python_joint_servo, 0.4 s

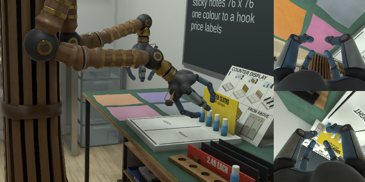R joints 2 -29 -10 117 -26 -41 -57, 522 -224 173, 76 -16 -63, 26 96 7, 38, tips 0 -22 179, 45 0 179, 0 35 179, -32 0 179. L joints 9 -6 4 115 0 -108 152, 470 331 178, 0 0 -100, 97 -26 0, 60, tips 0 40 179, 40 0 179, 0 -40 179, -40 0 179. Torso joints 642. Base. Camera -239 -1459 548, 35 91 -23, 94 -35 4
right.servo_j([0.041, -0.507, -0.166, 2.036, -0.459, -0.711, -0.987])
right.gripper.move(0.038)
right.move_thumb(0.000, -0.022, 0.179)
right.move_index(0.045, 0.000, 0.179)
right.move_middle(0.000, 0.035, 0.179)
right.move_ring(-0.032, 0.000, 0.179)
left.servo_j([0.152, -0.108, 0.069, 2.000, 0.008, -1.888, 2.661])
left.gripper.move(0.060)
left.move_thumb(0.000, 0.040, 0.179)
left.move_index(0.040, 0.000, 0.179)
left.move_middle(0.000, -0.040, 0.179)
left.move_ring(-0.040, 0.000, 0.179)
torso.move(0.642)
base.move(0.000, 0.000, 0.000)

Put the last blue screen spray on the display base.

right.servo_j([-0.027, -0.564, 0.033, 2.073, -0.296, -0.665, -1.094])
right.move_index(0.044, 0.000, 0.179)
right.move_middle(0.000, 0.035, 0.178)
right.move_ring(-0.032, 0.000, 0.178)
left.servo_j([0.152, -0.108, 0.069, 2.000, 0.007, -1.888, 2.661])
